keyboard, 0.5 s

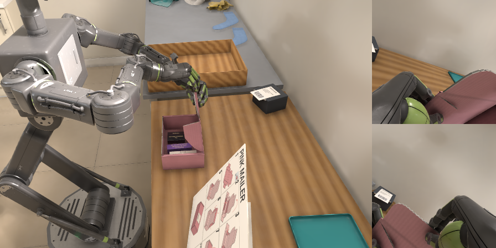R 9 580 939, 54 84 10, 82 -55 18, 0, tips 16 39 124, 21 53 126, 5 51 125, -13 49 122, -28 50 110. L 29 690 1003, 5 33 -94, -100 2 -4, 2, tips 13 -31 124, 21 -47 125, 3 -49 125, -12 -51 119, -27 -56 109. Base. Camera 1639, -2 62 78, 100 3 0

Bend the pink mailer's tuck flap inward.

R> a27 f31 s2 i4 l21 index 0 -1 -1 middle 0 -2 -1 ring 0 1 0 L> x2 thumb 1 -4 -4 index 0 1 -1
